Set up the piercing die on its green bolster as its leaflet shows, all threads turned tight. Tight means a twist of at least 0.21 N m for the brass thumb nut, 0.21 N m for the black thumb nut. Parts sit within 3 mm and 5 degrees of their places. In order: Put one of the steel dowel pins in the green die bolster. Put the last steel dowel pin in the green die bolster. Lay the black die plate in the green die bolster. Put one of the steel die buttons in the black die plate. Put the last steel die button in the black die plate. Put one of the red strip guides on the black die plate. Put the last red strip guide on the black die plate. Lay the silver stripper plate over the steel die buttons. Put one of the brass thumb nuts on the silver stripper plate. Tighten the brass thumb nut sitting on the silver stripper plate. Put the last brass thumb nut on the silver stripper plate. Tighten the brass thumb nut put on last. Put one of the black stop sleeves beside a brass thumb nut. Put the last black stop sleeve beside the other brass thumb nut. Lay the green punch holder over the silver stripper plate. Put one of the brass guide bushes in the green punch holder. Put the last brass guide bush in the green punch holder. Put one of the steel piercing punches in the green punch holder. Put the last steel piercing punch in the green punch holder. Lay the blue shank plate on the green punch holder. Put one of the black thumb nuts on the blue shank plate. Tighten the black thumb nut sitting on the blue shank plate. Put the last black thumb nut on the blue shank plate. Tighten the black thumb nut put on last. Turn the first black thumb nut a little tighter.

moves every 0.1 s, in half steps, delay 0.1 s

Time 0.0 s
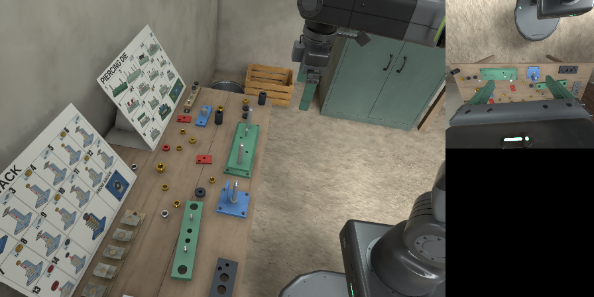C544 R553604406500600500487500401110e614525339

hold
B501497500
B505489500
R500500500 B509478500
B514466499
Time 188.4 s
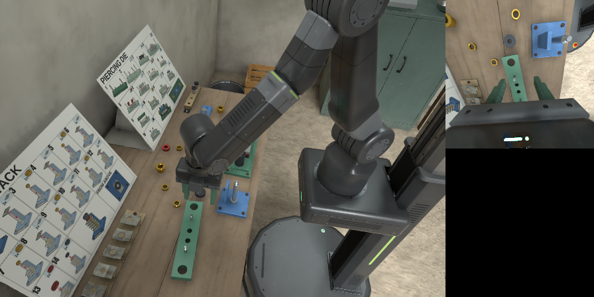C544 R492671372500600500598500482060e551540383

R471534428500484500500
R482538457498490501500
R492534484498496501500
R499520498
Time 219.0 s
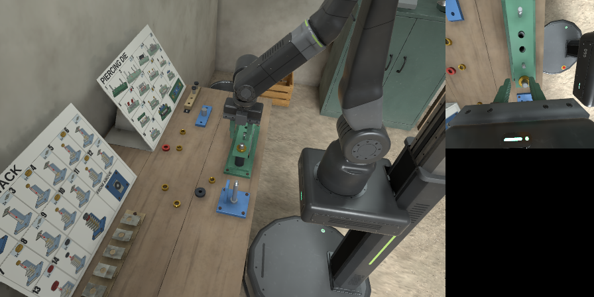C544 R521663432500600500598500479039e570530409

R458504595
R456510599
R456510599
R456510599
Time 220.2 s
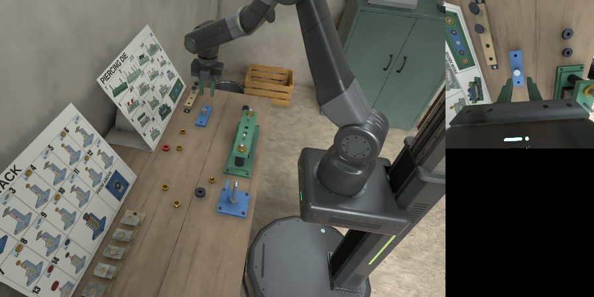C544 R492669496501600499598499479030e543550443

R457508596
R458508595
R463518587
R467530575
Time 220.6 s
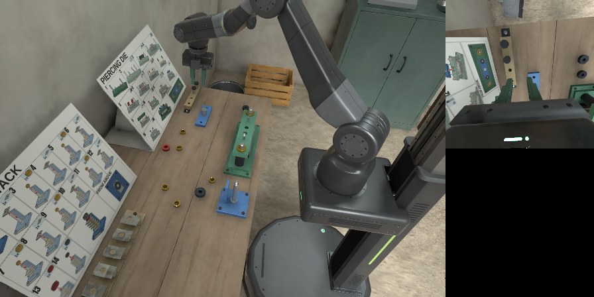C544 R483671517501600499598499479030e535563455

R477536550
R489534524
R499522506
R502508499
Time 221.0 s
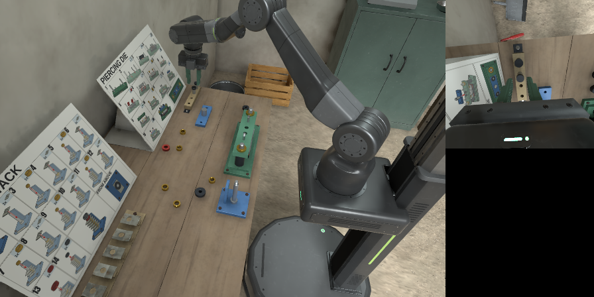C544 R479679527501600500598499479030e530575463

hold
R501498497501500502500
hold
hold
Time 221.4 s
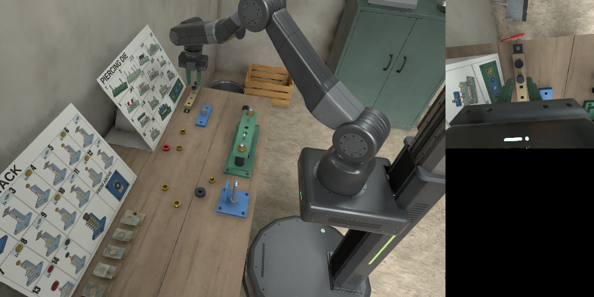C544 R479680527500600500598500479030e530576464

R502502496
R502510496501502502500
R502518496
R503520498
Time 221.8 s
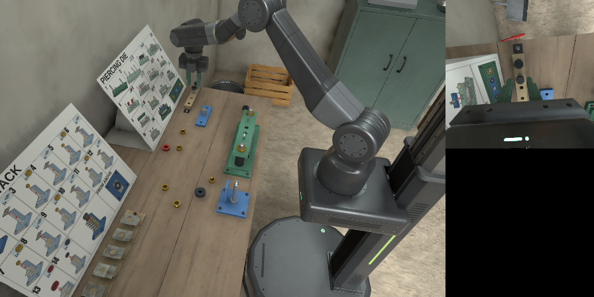C544 R479681526499600500598501479030e530576464

R502512499
hold
hold
R501498497500500500480
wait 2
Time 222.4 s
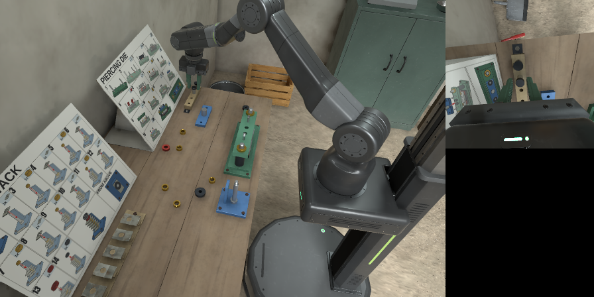C544 R479684527499600500598501479030e529577464

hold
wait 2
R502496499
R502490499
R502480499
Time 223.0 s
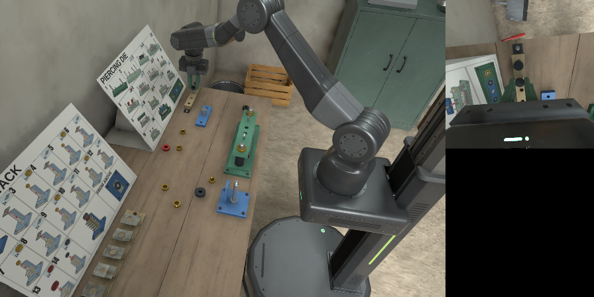C544 R479684527499600500598501479019e529577464

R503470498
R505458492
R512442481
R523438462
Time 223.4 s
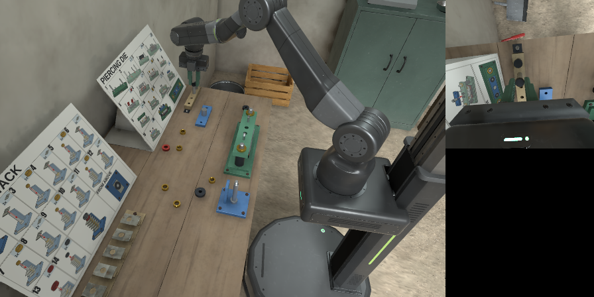C544 R479678526499600500598501479020e531574463

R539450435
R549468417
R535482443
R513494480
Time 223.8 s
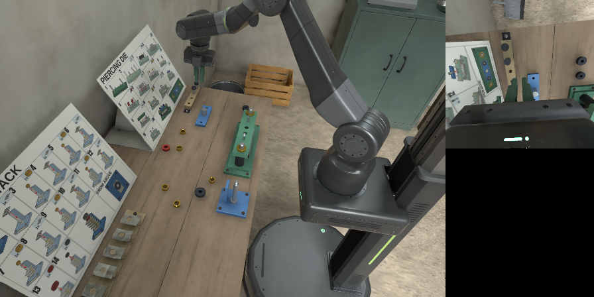C544 R485668516499600501598501479009e538560454

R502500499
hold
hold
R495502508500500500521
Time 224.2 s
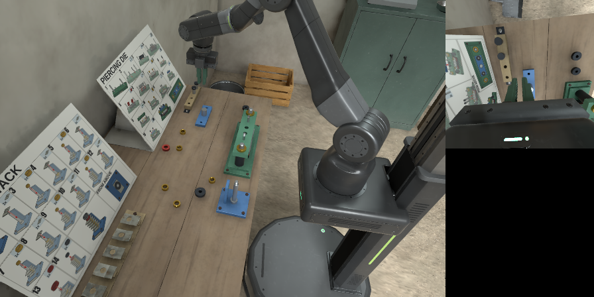C544 R488667512499600500598501479009e539558452

R487508520
R477516538
R471522551
R470532554
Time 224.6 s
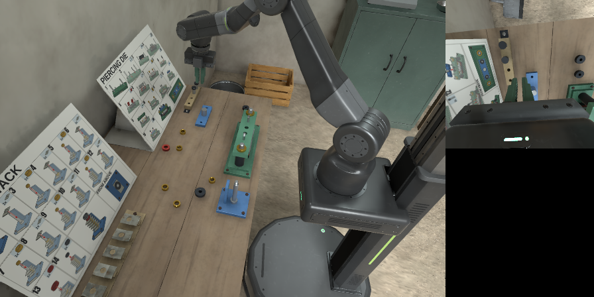C544 R485669516500600500598501479015e537562456

R474538545
R484534527
R495526510
R500514500
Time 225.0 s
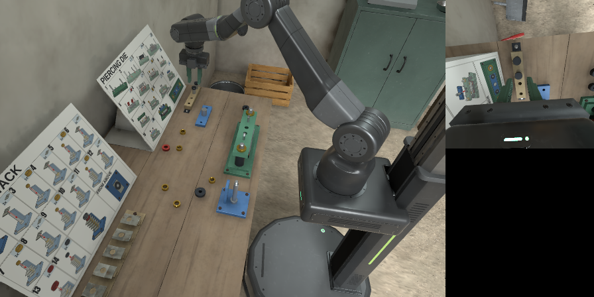C544 R479677526500600500598500479030e531574463

hold
hold
R502498499500498500500
hold
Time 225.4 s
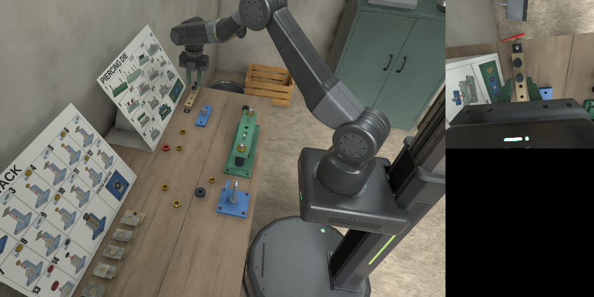C544 R479679526499600500598501479030e531575463

hold
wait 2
R502496496
hold
R502496496
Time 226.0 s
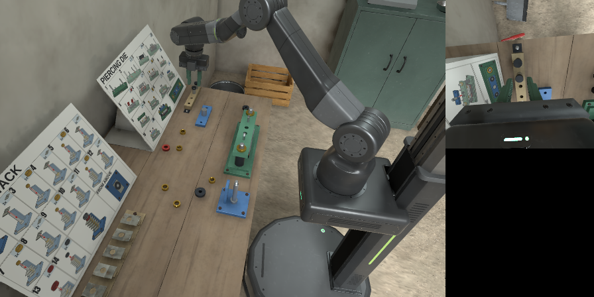C544 R479679526500600500598500479030e531575463

hold
hold
R502502499
R500508500
R500516500502502499500
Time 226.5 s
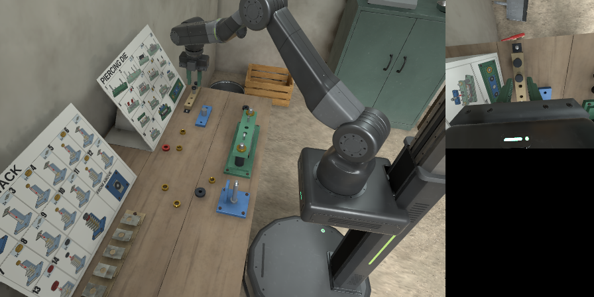C544 R479679526500600500598500479030e531575463

R502518499
R501516497500500500500
R502510499
R502504499
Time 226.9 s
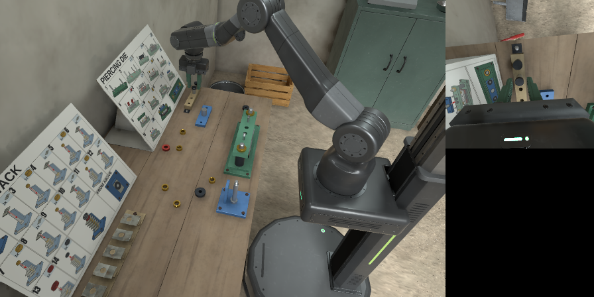C544 R479683526500600500598500479030e529577464

hold
R501498497500500500479
hold
hold
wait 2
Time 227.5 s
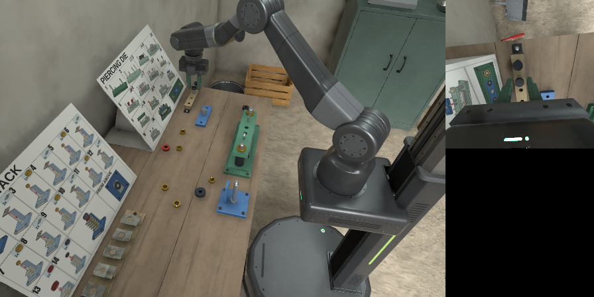C544 R479684526500600500598500479025e529578464

hold
hold
R502492499
R502482499
R502470499
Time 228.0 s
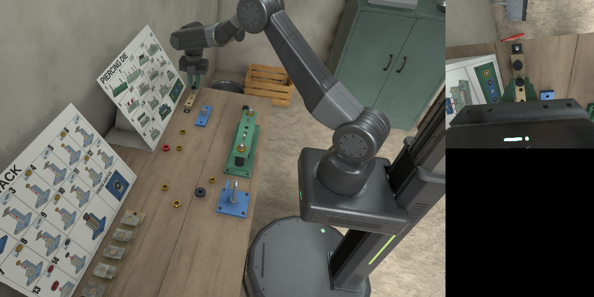C544 R479683526500600500598500479018e529577464

R504460495
R510446482
R521438466
R537446439
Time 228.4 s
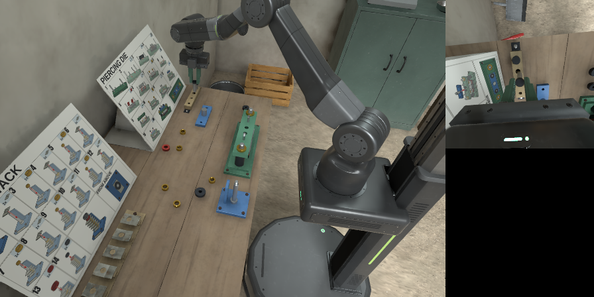C544 R480674524500600500598500479018e532572462

R550462419
R555470408
R557472407
R558472404
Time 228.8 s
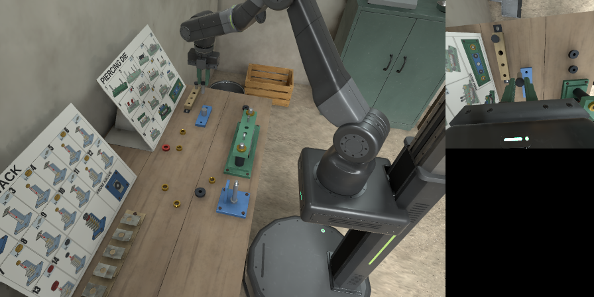C544 R491666507500600501598500479018e540556451

R558472404
R558472404
R559472406
R557472407
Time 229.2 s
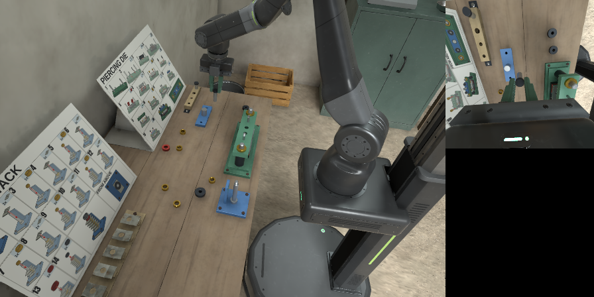C544 R503660487500600501598500479018e551543438

R557472407
R558474404
R558474404
R557472407
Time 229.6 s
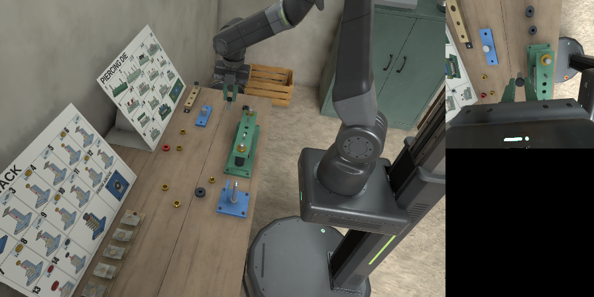C544 R514656469500600501598500479018e565533424

R555478411
R548502422
R538526436
R523538462
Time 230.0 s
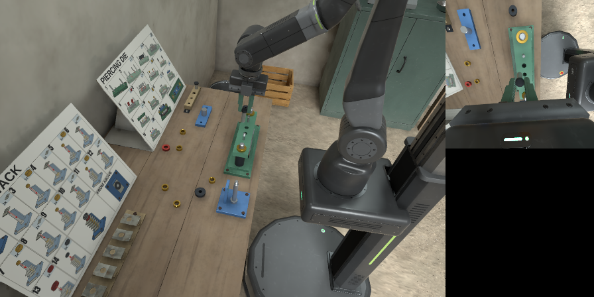C544 R526653449500600501598500479018e579528414

R509536485
R501522497
hold
hold
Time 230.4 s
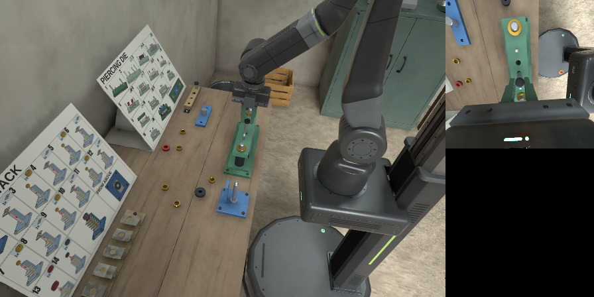C544 R528660446500600500598500479018e576528413

R502498499
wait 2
R500500500
hold
R500500500
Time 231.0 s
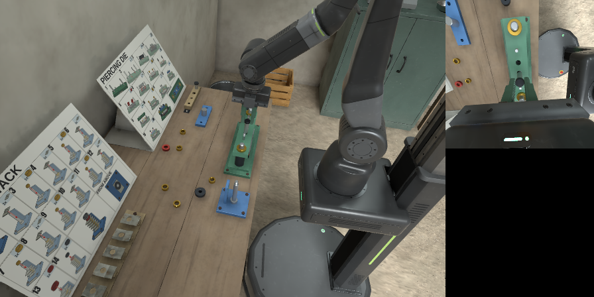C544 R528660446500600500598500479018e576528413

R500500500
hold
hold
R502500499
R500504500
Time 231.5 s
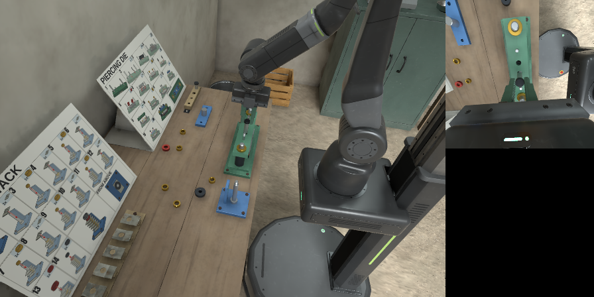C544 R528660446500600500598500479018e576529413

R500506500
R500508500
R502510499
R502508499
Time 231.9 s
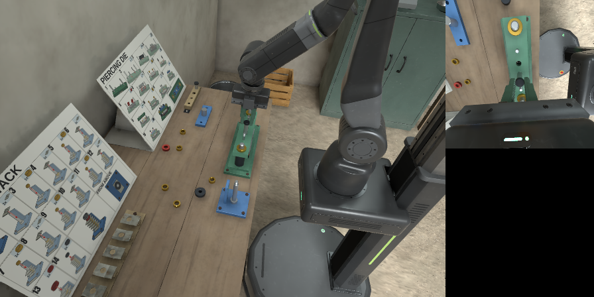C544 R528662446500600500598500479018e574529414

R500506500
R500508500
R500510500
R500510500
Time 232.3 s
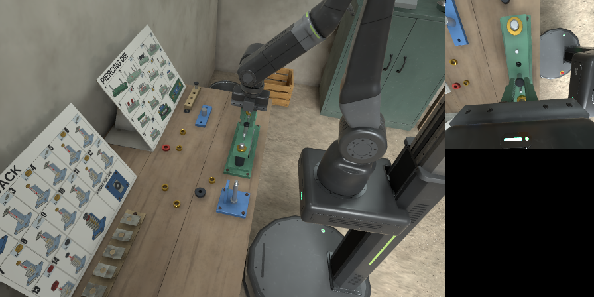C544 R528664446500600500598500479018e572530415

R502510499
R502510499
R500510500
R500510500
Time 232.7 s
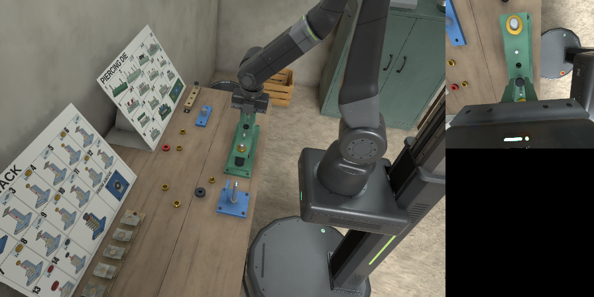C544 R528666446500600500598500479018e570530415

R500510500
R502510499
R502510499500496500500
R502510499500490500500
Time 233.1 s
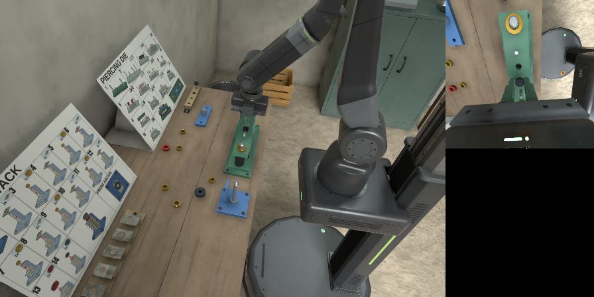C544 R528668446500600500598500479018e567531416

R500510500500484500500
R500508500500474500500
R502504499500466500500
R502502499500464500500
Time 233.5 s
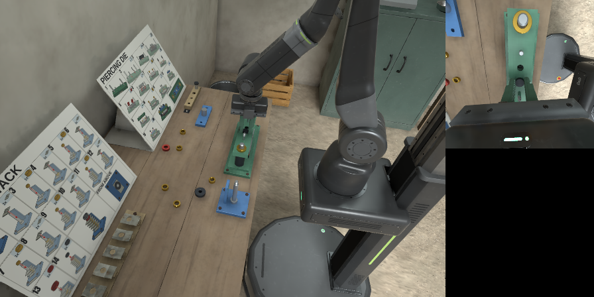C544 R528670446500600500600500491018e565532417

R502504499500464500500
R500506500500462500500
R502506499500466500500
R502504499500480500500
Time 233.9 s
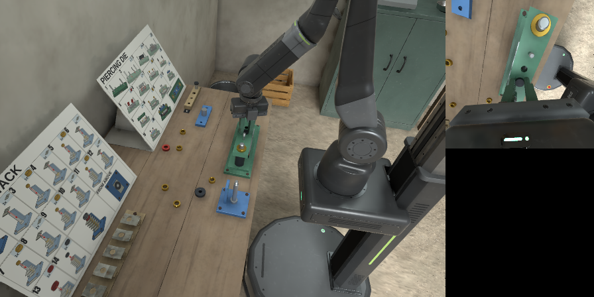C544 R528672446500600500597499522018e564532417

hold
hold
R500498500
hold
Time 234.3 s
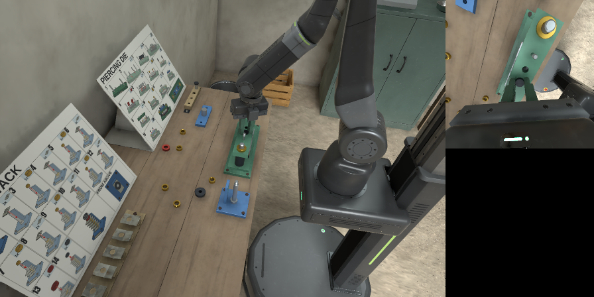C544 R528672446500600500596500528018e564533417

hold
R502500499
R502500499500500500510
R502500499500500500508
R502502499
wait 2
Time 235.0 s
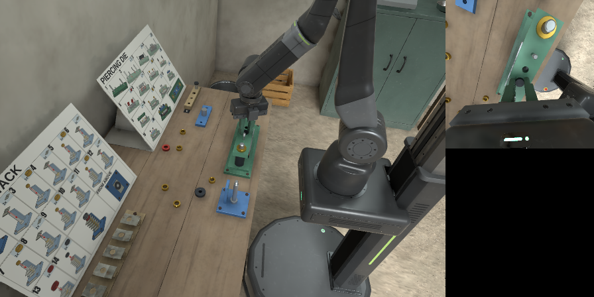C544 R528672446500600500596500528026e564533417

hold
R500496500
R501484502
R500468504
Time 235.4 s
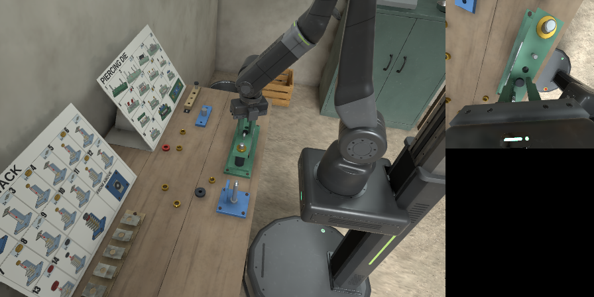C544 R528672446501600500596499528026e563533417

R489456524500504500500
R477452545500506500504
R462472571500508500500
R454496588500510500500
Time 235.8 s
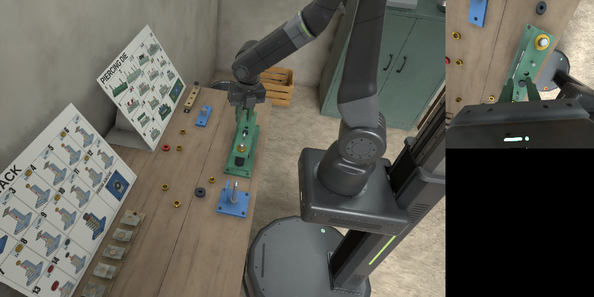C544 R525664451500600500597500525026e569531417

R449510596500512500500
R451510598501512502500
R451510598503512501500
R451512598502512499500
